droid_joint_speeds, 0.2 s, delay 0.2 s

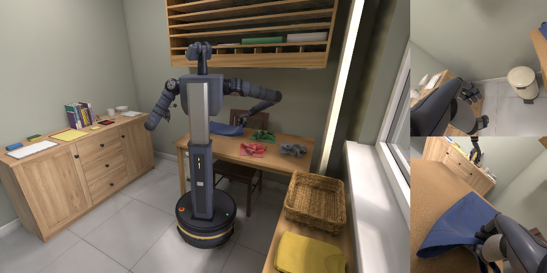R joints 54 65 -87 90 132 -39 -86, 465 -264 125, 5 19 -98, 26 95 19, 0, tips 17 38 124, 21 54 126, 3 50 125, -12 48 122, -28 49 109. L joints -26 29 25 129 27 -69 16, 382 416 183, 8 2 -100, -96 -25 -8, 36, tips 15 -21 124, 21 -72 125, 4 -73 125, -12 -73 121, -28 -75 109. Torso joints 764. Base. Camera -1400 -304 788, 90 19 -39, 19 -98 -3

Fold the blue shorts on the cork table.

[0.40, -0.06, -0.14, 0.32, -0.50, 0.02, 0.80, 1.00, 0.000, 0.000, 0.000, 0.000, 0.000, 0.000, 0.000, 0.000, 0.000, 0.000, 0.000, 0.000, 0.000, 0.000, 0.000, -0.01, 0.00, 0.00, 0.00, 0.01, 0.01, 0.00, 0.62, 0.000, 0.000, 0.000, 0.000, 0.000, 0.000, 0.000, 0.000, 0.000, 0.000, 0.000, 0.000, 0.000, 0.000, 0.000, 0.001, 0.000, 0.000, 0.00]
